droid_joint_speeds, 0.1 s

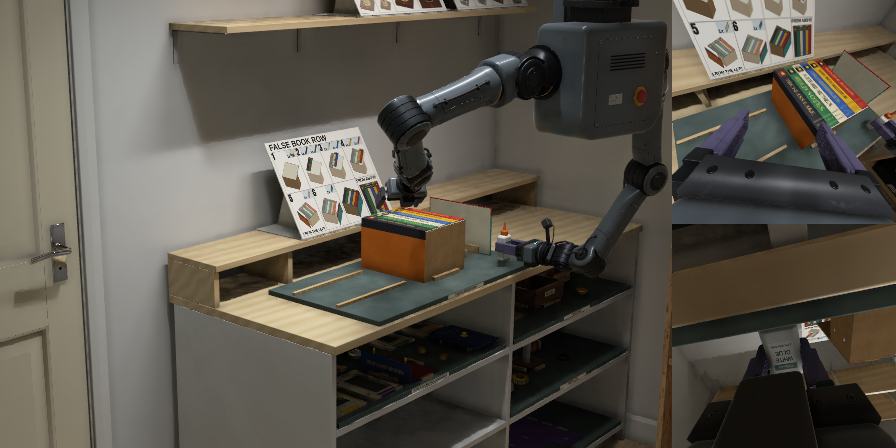R joints 6 22 -79 60 70 10 -128, 430 -164 74, 98 18 0, -18 98 0, 43. L joints 6 79 -52 127 7 -23 -118, 436 263 266, 74 -37 -56, -44 -90 0, 94. Torso joints 699. Base. Camera -1673 2153 911, 76 -60 -24, -62 -78 0

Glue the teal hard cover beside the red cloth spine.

[-0.01, -0.08, 0.04, -0.19, -0.02, 0.06, 0.05, 0.25, 0.00, -0.01, 0.00, 0.00, 0.00, -0.01, -0.01, 0.00, 0.000, 0.000, 0.000, 0.00]
